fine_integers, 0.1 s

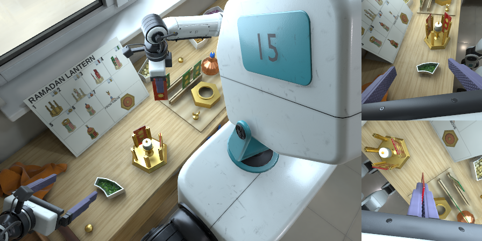R 473 -89 253, 0 0 -100, 77 -64 0, 2. L 384 330 243, 28 -61 -74, -91 -41 0, 128. Base. Camera 18 248 978, 37 -35 -86, -69 -72 0
47307,-8857,25324,28449,13270,36,234,38448,32993,24318,22006,-14168,8472,12800,0,0,0

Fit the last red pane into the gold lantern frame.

45201,-4261,25322,29296,11252,21,0,38434,32989,24320,22000,-14162,8479,12800,-29,8,-2
